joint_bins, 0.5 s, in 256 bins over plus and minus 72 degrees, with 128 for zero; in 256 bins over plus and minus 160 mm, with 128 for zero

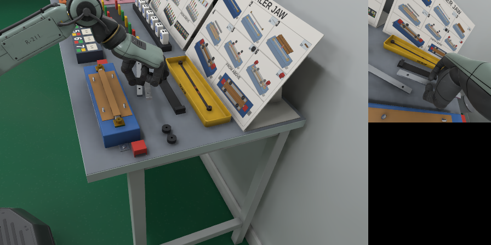R joints 4 13 99 -14 -74 21, 671 -70 861, 5 -2 -100, 90 -42 6, 3, tips 22 38 129, 24 68 130, 8 54 76, -14 51 67. Torso joints 667. Base. Camera 375 -690 1361, 42 61 -68, 86 -51 7

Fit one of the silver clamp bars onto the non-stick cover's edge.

130 107 159 141 122 109 0 128 128 128 128 128 128 128 128 128 128 128 128 128 128 128 128
